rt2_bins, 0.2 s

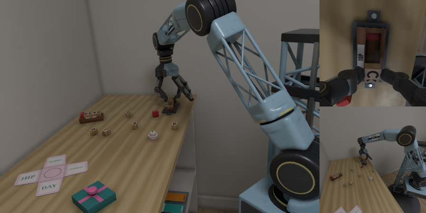R -47 -707 67, -3 3 -100, -65 76 5, 23, tips 0 -24 176, 30 94 176, 0 22 178, -30 107 171. Base. Camera 706 290 496, -53 -77 -35, -80 59 -9

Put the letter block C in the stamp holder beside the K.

0 128 128 121 128 128 128 242 128 128 128 128 128 128 128 128 128 128 128 128 128 128 128
